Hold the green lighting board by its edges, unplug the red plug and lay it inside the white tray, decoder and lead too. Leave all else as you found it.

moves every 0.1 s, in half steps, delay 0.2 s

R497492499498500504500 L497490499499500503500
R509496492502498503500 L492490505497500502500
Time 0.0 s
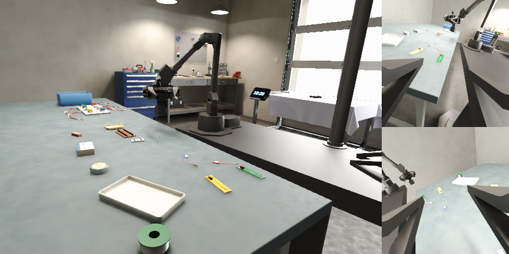C515 R477529466526508404403499474066 L586543361424508565565501576066

R525502477507496507494 L481494515493502497496
R554510454518492513500 L464496533486504490500
R584518427525486517490 L446496549479506485497
R604522410532482520500 L433496562472508482500
R614526400536482522495 L427496571470508479497
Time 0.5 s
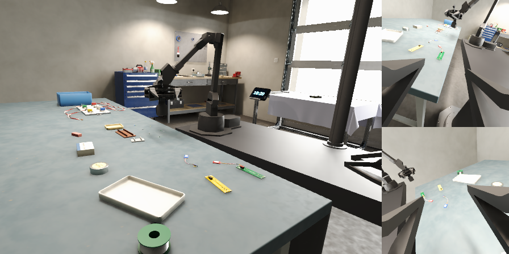C515 R481531462527514405404498472061 L583545364425515565566499575059

R614528400536482522500 L423494573470508479500
R612530404536482522496 L423496573468508480497
R609528406536482522500 L423500573468510480500
R604522402533482526496 L422506571469510477497
R602518399532482527500 L421506570469510477500
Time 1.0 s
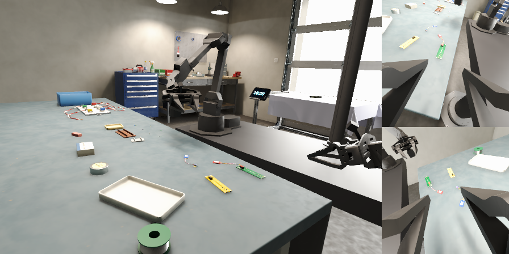C515 R503540443536542417409497459048 L570548378435541564570501572053

R602522396533482526495 L421508570467510478497
R602526396532482524500 L423514569465510479500
R601532397532480524497 L427522568466512481500
R590540404530480524500 L435530561468512483500
R575548416527482523500 L445534552470512483497
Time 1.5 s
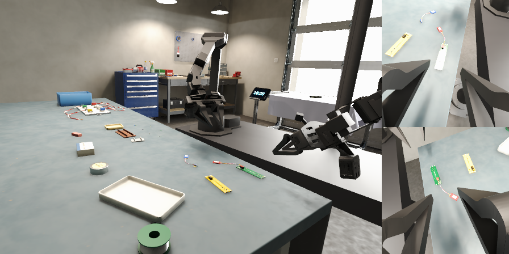C515 R524547425538568437415498448036 L557553392449565556573498568047

R552548433520484520500 L456532538475510487500
R534544450514488515500 L468524528480508491500
R518528465508492509500 L476512518488504496500
R508510476 L483498511493502500500
R505494482
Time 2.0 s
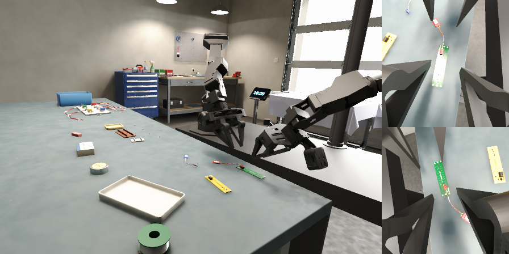C515 R537559413534583456421500439036 L549563400462580546577500563044

R505486485497498502500
L490478506
hold
R505482490494500499495 L490478506502500506497
R505490490 L485484507504498502500
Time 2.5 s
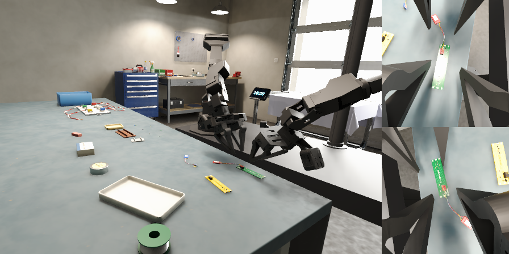C515 R537562411533585458422500438036 L548564400464582544578500563044

R509502492496498498496 L478496502506496501500
R510514494 L473506503509494499500
R512520492497496499497 L469514501509492496496
R512518492 L471514500509492499500
R513514491 L473512498509492499500
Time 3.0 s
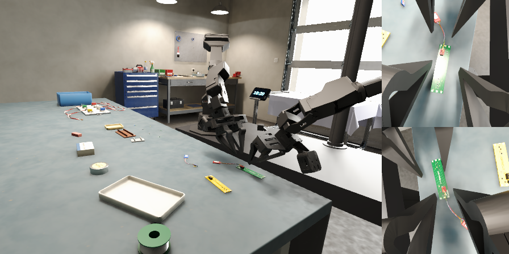C515 R537563411534584458422500437027 L547566401465582545577498564041

R512510492496498498500 L478506500
R512506492 L481500500506494501500
L483492499
hold
hold
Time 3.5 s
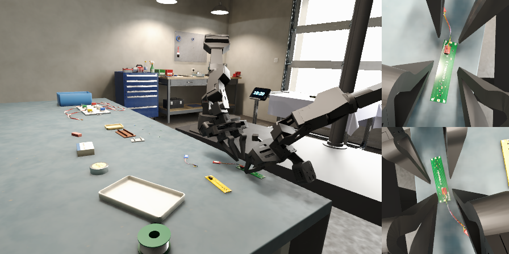C515 R539567410535584458423500436024 L545573401467582547574492566037

L486484500503498505485
hold
hold
hold
L487484499500500504492
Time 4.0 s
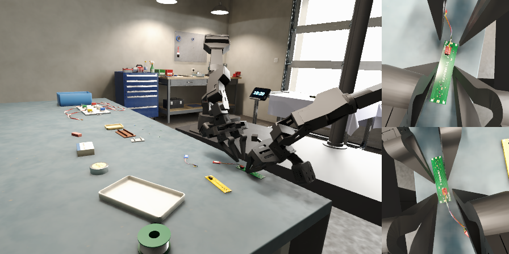C515 R539567410535583458423500437024 L545573401467581548574491567022

hold
hold
L490484499500498504490
hold
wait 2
R506494494497498499497 L491484501
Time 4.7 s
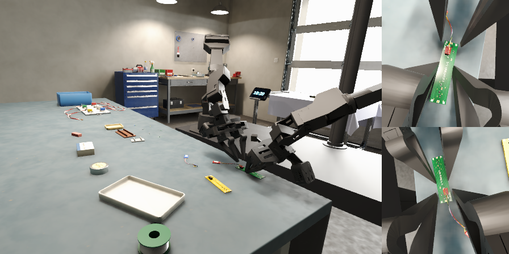C515 R539567410535583458423500437024 L544573401466581547574491567021

R506494487496498500500
R507496481
R507496477493500500500
R508496476
R508496478
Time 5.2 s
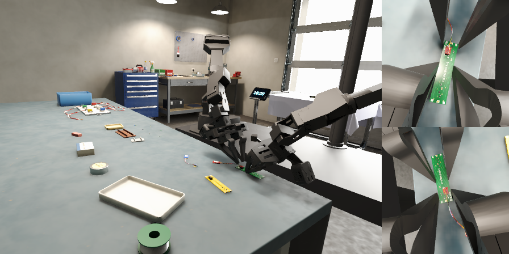C515 R539569410535584458423501436021 L544573401466581547574491567021

R507494481494500502497
R506488484494500502497
hold
R505484485
hold
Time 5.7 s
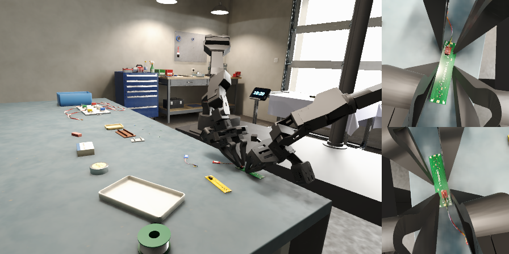C515 R540571408535583457423500437018 L544573401466581547574491567021

hold
hold
R504482488494500499483
hold
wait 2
R503480486 L491486501
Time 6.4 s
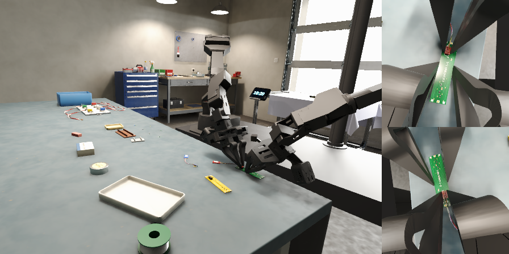C515 R540571408535584457423500437007 L544573401466581547573491567021

R502468484493500500500 L496492500501500502500
R501456483488500500500 L497498499
R501450480 L500504500500500500500
R500444478486502500500 L503508498499502498500
R501438476 L505514497
R503434475 L507518496498502497500
R502430473483502499500 L507522496
R503428472 L508524495498502494500
R502426470 L511528495
R502432470 L513530494497502492500
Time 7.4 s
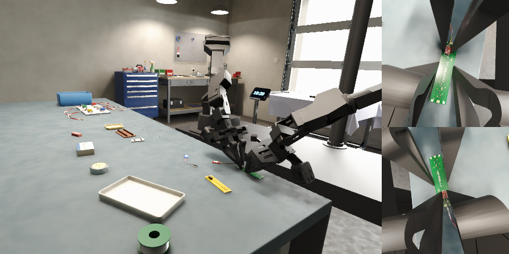C515 R540571408534584458422500437007 L544573401466581548574491567021

R502450477487500499500
hold
hold
R501460483488500500500
hold
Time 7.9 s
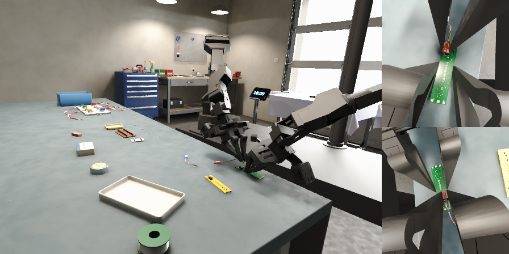C515 R540566406535582455422498437007 L544573401466581548574491567021

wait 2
R502446492490504499500 L513530494496502493515
R502426499492508498500
R499388503492516498500
R491362501489520498500 L504526488497498495500
R468352487486524500500 L500500488499498498500
R439360468484526501500 L494470490499496503500
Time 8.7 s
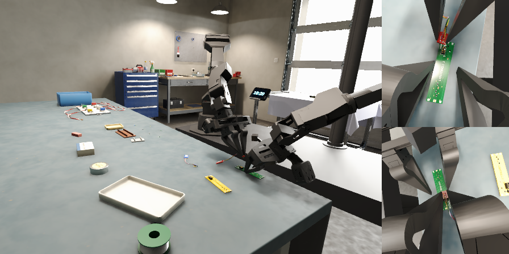C515 R539562406534582453420499440007 L545573402468581548575491566035

R408402450487528501500 L486438490503496508500
R383442437490530499500 L485408488503496512506
R375466428492530498500 L495376477
R376482425493530497500 L510354467503496512510
R379480423492530498500 L527358454
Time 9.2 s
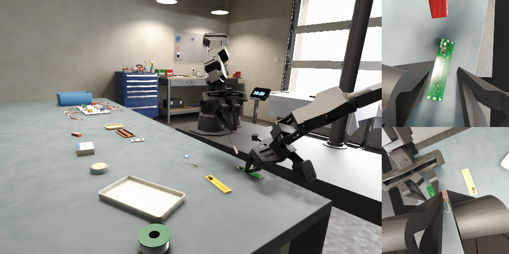C515 R528543402525579445410498456007 L546572401468582548574490566036

R378478421490530499500 L536372446
R377478422490530499500 L533394448502500506500
R374480422490530499500 L526412459
R372480423491530501500 L517434475
R372480423491528501500
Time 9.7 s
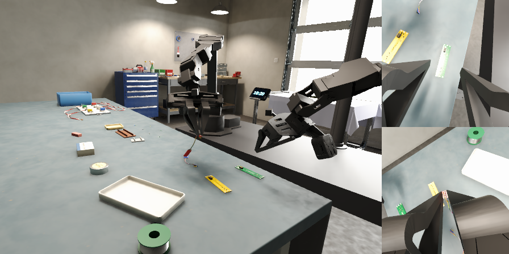C515 R505543389515578439403499475007 L550552394466581548574491567046

R372478423491528501500
R374478426490528499500
R380480432491526501500
R393482440491524501500
R414482451492520503500
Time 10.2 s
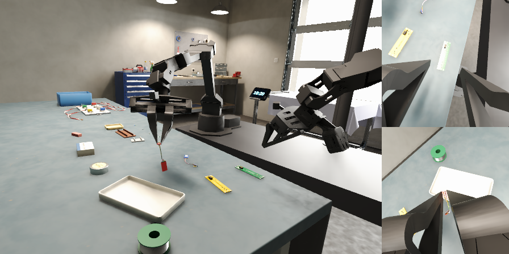C515 R482545374504577436400500494007 L553549391467581549574490567046

R434480464492516503500
R459476477
hold
hold
hold
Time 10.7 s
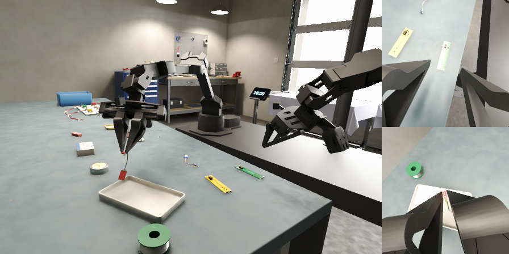C515 R467547366496576435400501507007 L553549391467581549574490567046

hold
hold
hold
hold
hold
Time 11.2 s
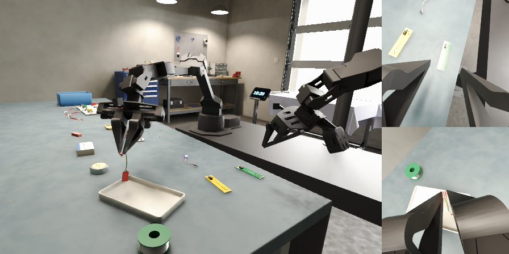C515 R466547366495576435400500507007 L553549391467581549574490567046

hold
R498488494496500500500
R506508491
R517524486497500499500
R529536482
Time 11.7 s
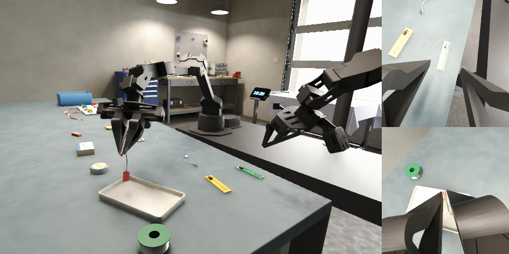C515 R466548366496576435400500507007 L553549391467581549574490567046

R546536475498500501500
R559528469
R566516465
R568508461
R563510464495500503500
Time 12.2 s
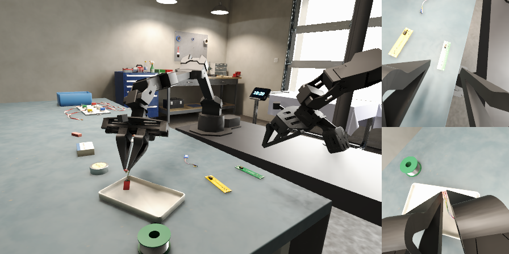C515 R470556363495576436400501508007 L553549391467581549574490567046

R554514465495500503500
R542522473495500503500
R531534482498500501500
R516528488
R507522493
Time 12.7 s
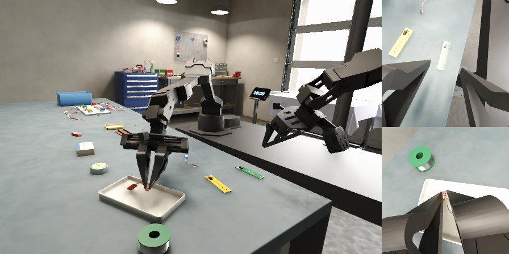C515 R481564358495577437400500508007 L553549391467581549574490567046

R503506493
hold
hold
hold
hold
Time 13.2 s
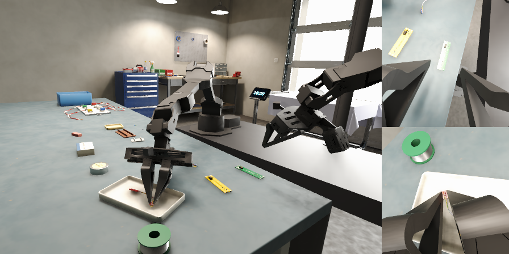C515 R483571357495578437400500509007 L553549391467581549574490567046

hold
hold
hold
R504482495
R504482495496500500510
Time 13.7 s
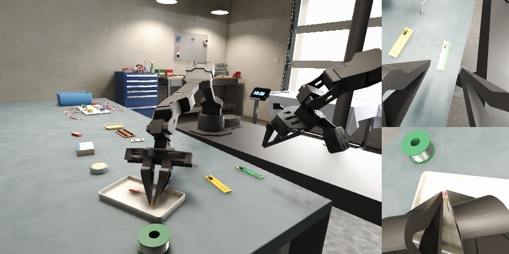C515 R483571357495578437400500509007 L553549391467581549574490567046

hold
hold
R505462492
R504438488492500503500
R503412486489500502500
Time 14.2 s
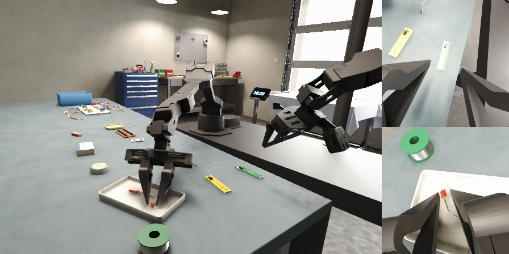C515 R483572357495578437400500509017 L553549391467581549574490567046

R504386483486500504515
R502362499
R499340524483500504521
R501338549
R498354568489502502503
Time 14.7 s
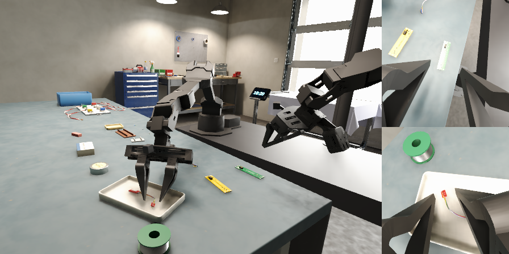C515 R483568358495578438400500509032 L553549391467581549574490567046

R494374568491502504500
R493394556
R496414538
R497432521
hold
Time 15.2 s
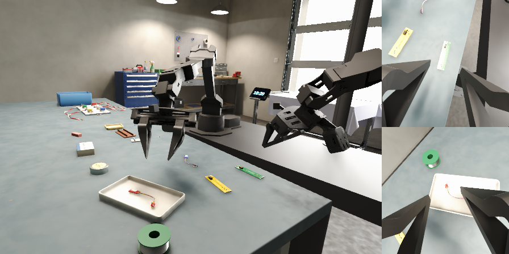C515 R484550369494577437400500509047 L553549391467581549574490567046

hold
hold
hold
hold
hold
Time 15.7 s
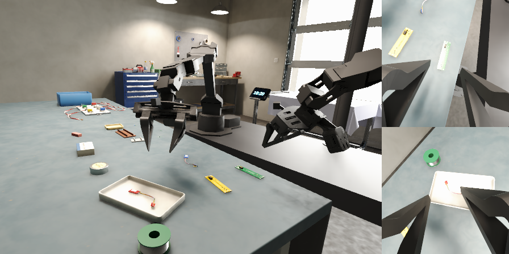C515 R485548371495577437400500509047 L553549391467581549574490567046

hold
hold
hold
hold
hold
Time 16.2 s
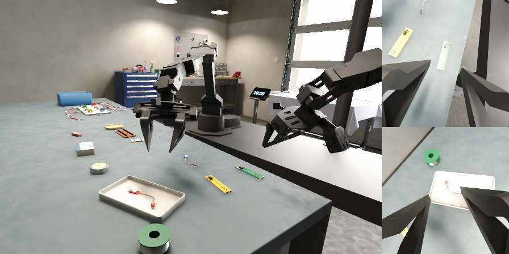C515 R485548371495577437400500509047 L553549391467581549574490567046

hold
hold
hold
hold
hold
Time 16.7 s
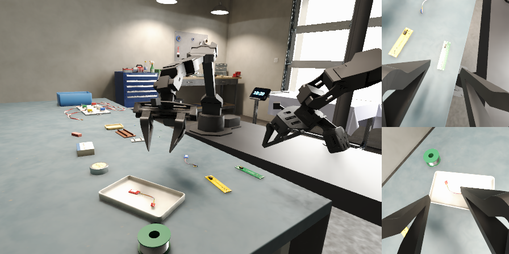C515 R485548371494577437400500509047 L553549391467581549574490567046

hold
hold
hold
hold
hold
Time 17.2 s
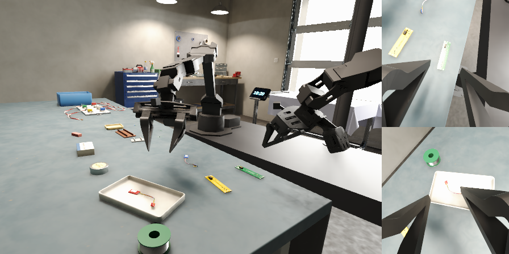C515 R485548371494577437400500509047 L553549391467581549574490567046

hold
hold
hold
hold
hold
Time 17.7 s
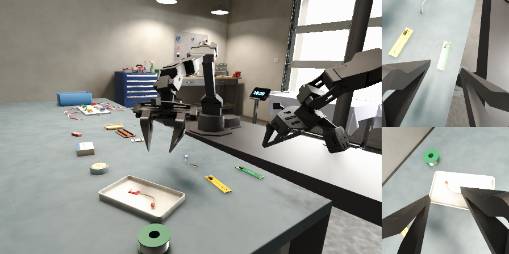C515 R485548371494577437400500509047 L553549391467581549574490567046

done
